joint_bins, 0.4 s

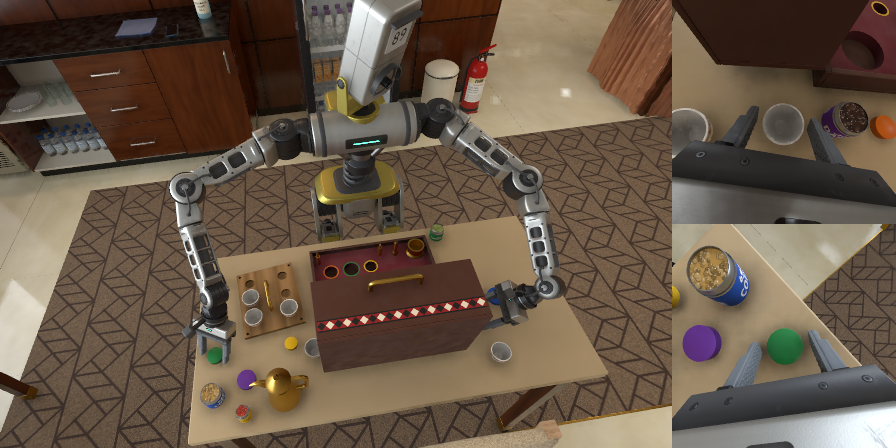R joints 78 70 -119 82 -123 33 69, 468 -518 18, 41 -23 -88, -50 -87 0, 66. L joints 68 42 -98 47 -42 73 -113, 496 267 43, -12 -66 -74, -98 17 0, 69. Torso joints 448. Base. Camera 950 -186 1105, -64 6 -77, 16 99 -5

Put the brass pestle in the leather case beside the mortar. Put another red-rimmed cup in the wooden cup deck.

128 128 128 128 128 128 128 153 128 127 127 128 127 128 129 66 128 128 128 128
